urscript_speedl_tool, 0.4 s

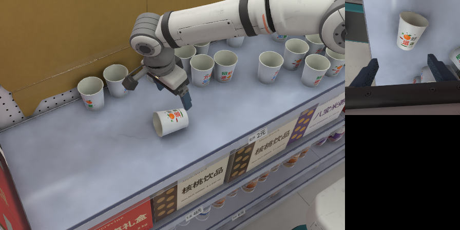R 3 675 615, 22 96 14, -68 5 73, 90. Camera 833, 0 78 63, 100 0 0

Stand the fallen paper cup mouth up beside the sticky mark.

speedl(in_tool([0.090, 0.038, 0.079, 0.10, -0.09, 0.74]), a=5)
rq_move(46)
